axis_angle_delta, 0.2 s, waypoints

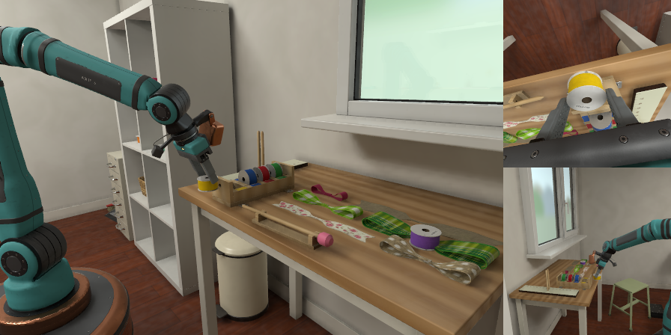R 483 -333 95, 40 -1 -92, 0 100 -1, 57. Base. Camera 47 -1119 354, 58 77 -26, 79 -61 -4

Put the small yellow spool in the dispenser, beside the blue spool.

position: 1.4 1.0 0.4; rotation: 0.97 -0.10 0.21 0.4; gripper: 5.5
base: 0.0 0.0 0.0
